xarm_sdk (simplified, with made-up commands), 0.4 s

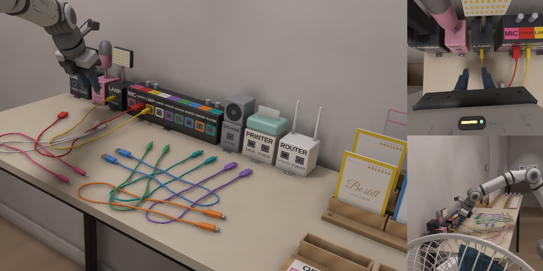R 727 45 89, 46 -12 -88, -25 -97 0, 30. Camera -368 -555 508, 89 21 -41, 27 -96 8
arm.set_servo_cartesian([727.5, 45.2, 88.8, 179.8, -28.2, -14.5])
arm.set_gripper_position(233)

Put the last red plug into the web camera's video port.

arm.set_servo_cartesian([680.4, 97.7, 62.9, 179.6, -28.3, 6.9])
arm.set_gripper_position(261)
